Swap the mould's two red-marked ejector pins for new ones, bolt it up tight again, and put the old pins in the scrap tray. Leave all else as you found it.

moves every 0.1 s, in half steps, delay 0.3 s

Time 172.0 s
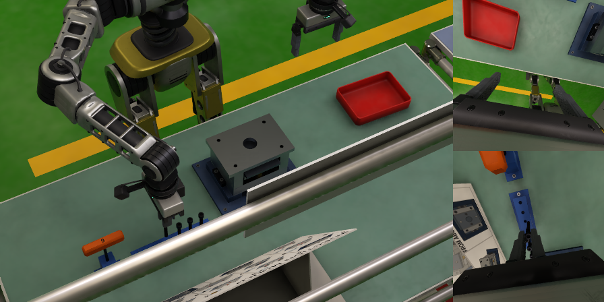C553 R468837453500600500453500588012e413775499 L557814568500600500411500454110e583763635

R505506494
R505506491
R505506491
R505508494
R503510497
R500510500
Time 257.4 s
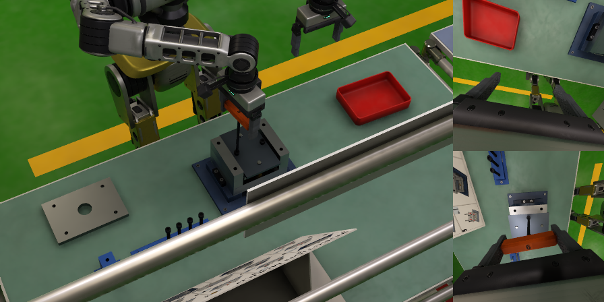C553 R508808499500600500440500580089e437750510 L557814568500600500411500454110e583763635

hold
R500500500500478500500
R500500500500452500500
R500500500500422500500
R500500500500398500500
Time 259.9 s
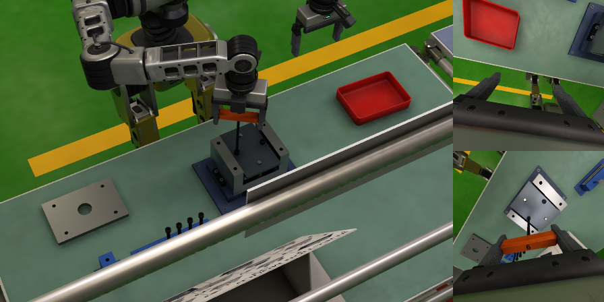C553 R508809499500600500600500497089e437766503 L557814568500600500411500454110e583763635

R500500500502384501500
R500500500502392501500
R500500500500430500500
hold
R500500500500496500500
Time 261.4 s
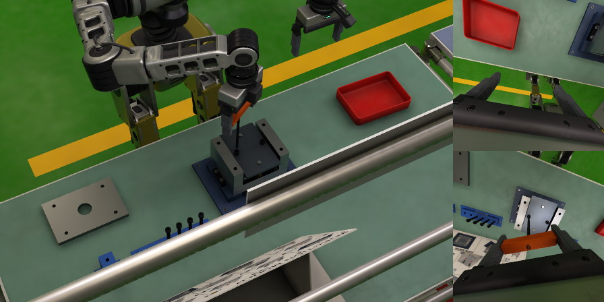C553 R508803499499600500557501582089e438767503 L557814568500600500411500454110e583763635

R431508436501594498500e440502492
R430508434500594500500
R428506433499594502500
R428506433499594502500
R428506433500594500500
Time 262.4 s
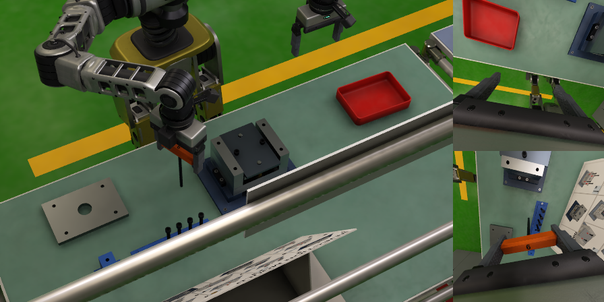C553 R474802468500600501574500432089e414764502 L557814568500600500411500454110e583763635

R430506434498592499500
R430510434500592500500
R431520436499594502500
R436530439499594502500
R444538449499592502500
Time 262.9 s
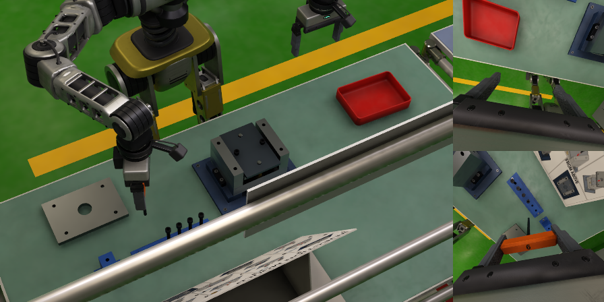C553 R455804451501600500496500400089e408765503 L557814568500600500411500454110e583763635

R455542458500590500500
R470538470500574500500
R482528480499554502500
R494514492499528502500
R498504499
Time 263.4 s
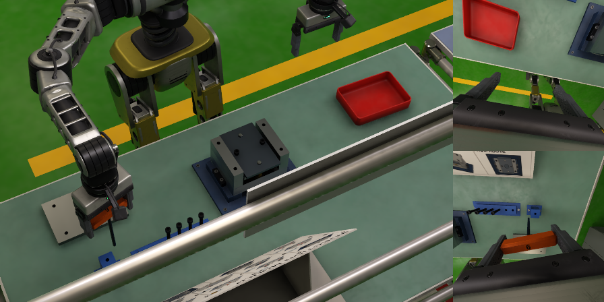C553 R440813437500600501422501437089e409769501 L557814568500600500411500454110e583763635

hold
hold
R500498500500500500500
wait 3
R498502499
R495504496
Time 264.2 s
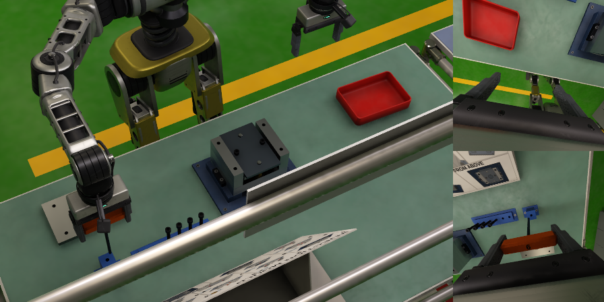C553 R439816435500600500412500452089e410771500 L557814568500600500411500454110e583763635

R494506495
R495506493
R495506493
R494508495
R495510496
R497510497
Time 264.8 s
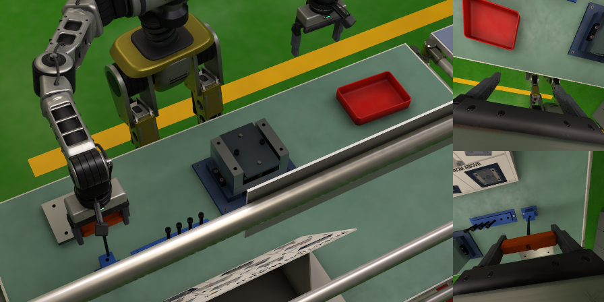C553 R438817434500600500412500452089e411772500 L557814568500600500411500454110e583763635

R500510500
R500510500
R500510500
R500510500
R500510500
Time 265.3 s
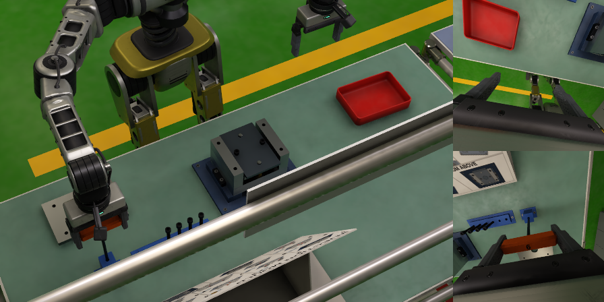C553 R437820433500600500412500452089e411773500 L557814568500600500411500454110e583763635

R500506500
hold
hold
R500516500
R500534500
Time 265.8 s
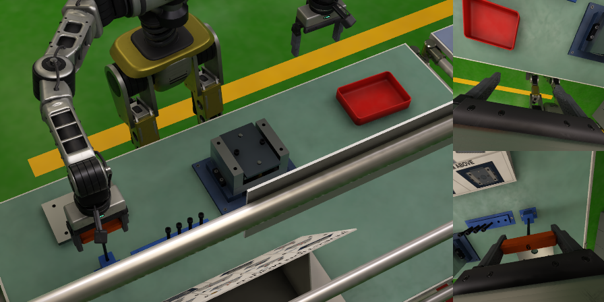C553 R437822433500600500412500452089e410774500 L557814568500600500411500454110e583763635

R500544500
R500544500
R500540500
R500534500
R500520500
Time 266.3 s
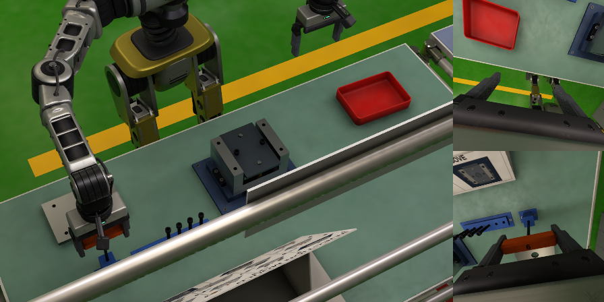C553 R437829433500600500412500452089e409777500 L557814568500600500411500454110e583763635

hold
hold
R500500500500500500521
R500500500
hold
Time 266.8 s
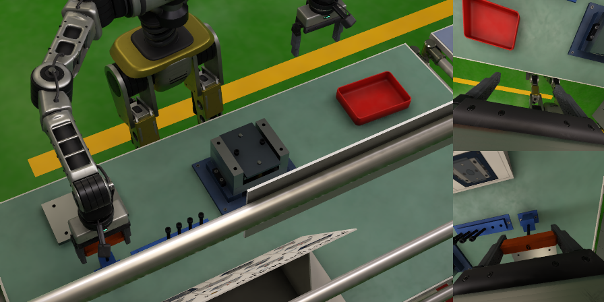C553 R437835433500600500412500452089e408780499 L557814568500600500411500454110e583763635

hold
hold
hold
hold
R500480500 L485502487498500499500
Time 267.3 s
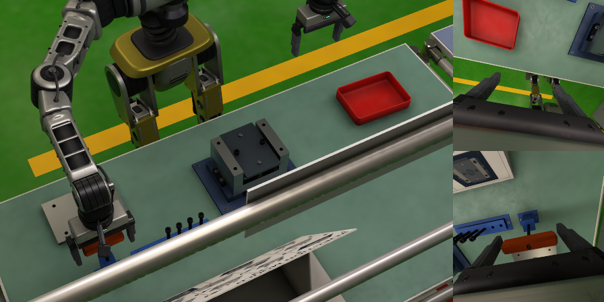C553 R437835433500600500412500452110e408780499 L557814568500600500411500454110e583763635

R502456501 L467506470497500497500
R507430504 L447508454495500496500
R515420510500498500500e511456506 L435510441493500496500
R544440528500482500500e502464507 L424512432493500496500e473472416
R576474547500460500500e496480505 L418514430493500496500e466474410
R591496557500434500500 L418514427493498496500e460478407
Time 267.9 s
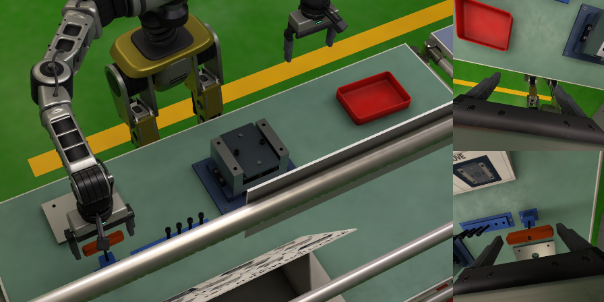C553 R437827434500600500412500452110e409776500 L551815562502600498411500454110e582761628

R594502559500416500500 L418514427490498497500e453484409
R594504559501408498500 L418512427490500497500e446488411
R597504559501406498500 L418512427490500497500e441492415
R594506559500406500500 L418512427493500496500
R594506559500406500500 L421516430493500496500
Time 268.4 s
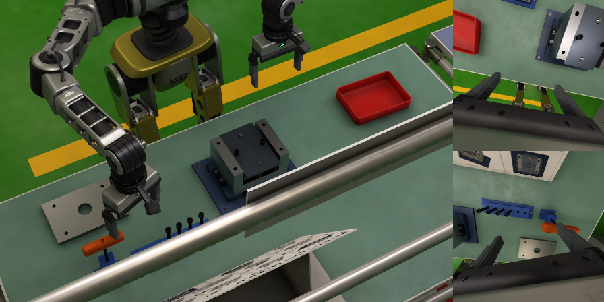C553 R456819445500600499442499419110e410771501 L530819544505599491412501453110e572754604

R592504558502406501500 L436532437490500497500
R594504559502406501500 L455548448490500497500
R595504560501406498500 L481550466493500496500
R594506559501406498500 L498540483
R592504558500408500500 L505522494497500500500
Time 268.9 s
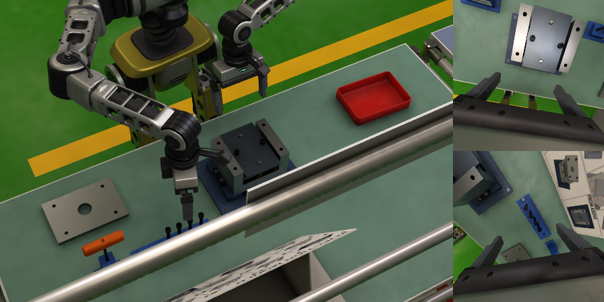C553 R481820461500600500525500403110e421770500 L509824525509598484412500453110e555755583

R595504558500406500500 L503508497497500500500
R595504558500406500500
R591508557501406498500
R577526548501406498500
R559544535498410499500
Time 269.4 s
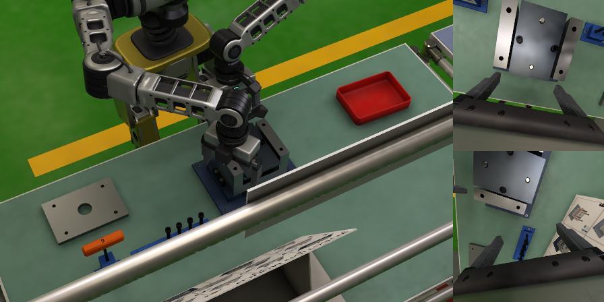C553 R506821476500600500590500456110e439772502 L506832521510597480412500453110e552759578

R533550520498426499500e526520509
R511542506500446500500
R500524500500470500500
hold
hold
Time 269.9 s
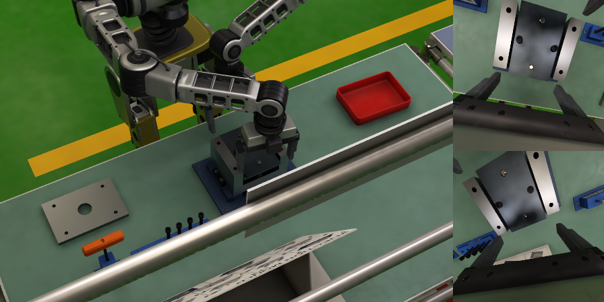C553 R524829487500600500594500535110e455776507 L506832521511597480412500453110e552759578

hold
hold
R498508499500502500497 L501508498500500500497
R498516499500502500495 L501516498500500500495
R498520499 L503520497
R500520500 L503518497
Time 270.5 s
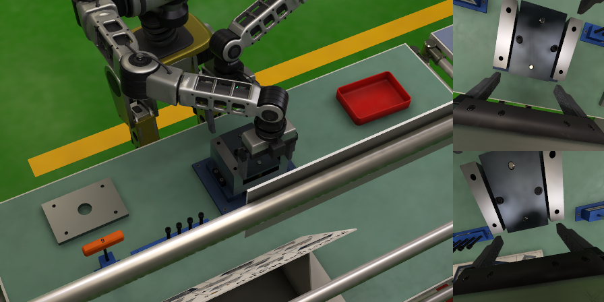C553 R524832487500600500588500547110e455778507 L506832521511597480412500453110e552759578

R500518500 L503516497
R499516502500500500497 L501514498500500500497
R500514500 L501514496
R502514501 L501512496e495502496
R502510501 L501508498e494498498
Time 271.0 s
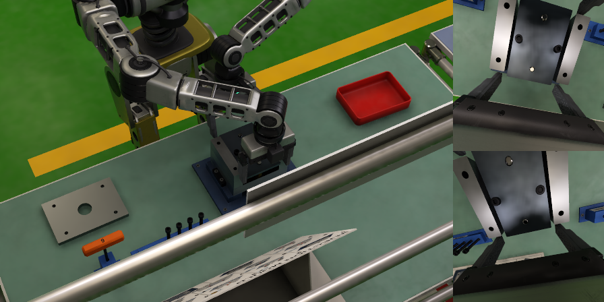C553 R524837487500600500589500546105e454780507 L507837520511597480412500453105e552761577

hold
L500500500
hold
R500500500500500500460 L500500500500500500460
R500500500500500500460 L500500500500500500460
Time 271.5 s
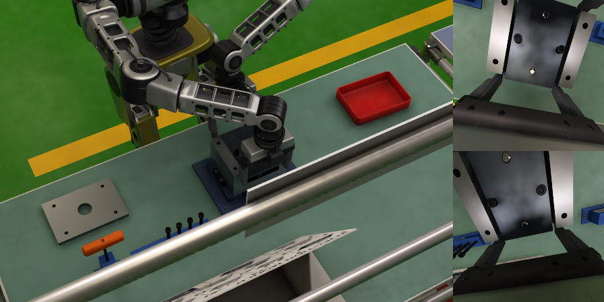C553 R524840487500600500589500546102e454781506 L507839519511597480412500453102e552762576

R500500500500500500460 L500500500500500500460
R500500500500500500490 L500500500500500500490
R500500500500500500490 L500500500500500500490
R500500500500500500490 L500500500500500500490
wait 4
R500488500 L500490500
R500478500 L500478500
R500468500 L500468500
R500466500500500500500 L499468502
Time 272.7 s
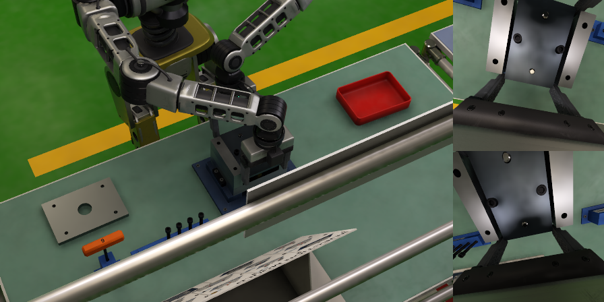C553 R524840487500600500589500546092e454781506 L507839519511597480412500453092e552762576

R500474500 L499476502
L499486502
hold
hold
R499478502 L500480503
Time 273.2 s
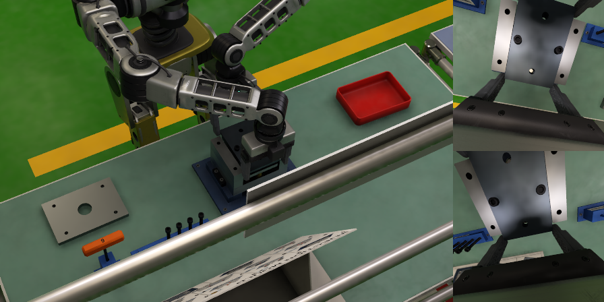C553 R524835487500600500589500546092e454779507 L507834519510597480412500453092e552760577

R496462499500502500500 L499464502500502500500
R486456499500508500500 L493458505500506500500
R470466499500512500500 L485466506500512500500
R449480496500518500500 L469480506500518500500
R430490494500524500500 L457492506498522499500
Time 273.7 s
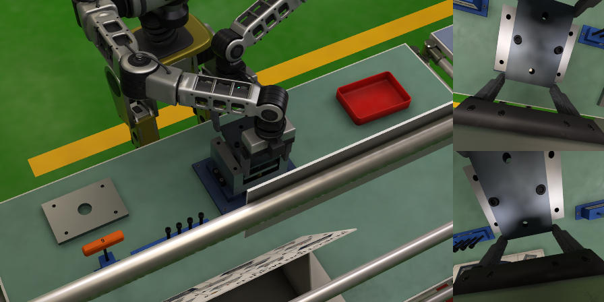C553 R524830487500600500589500545092e454777507 L507830519510598480411500454092e552758578

R417496494500528500500 L449498505498526499500
R411498494500530500500 L449498505500530500500
R410498496502532501500 L452498505500532500500
R412498497502532501500e414492491 L452498505500532500500
R413498498500532500500 L452498502500530500500
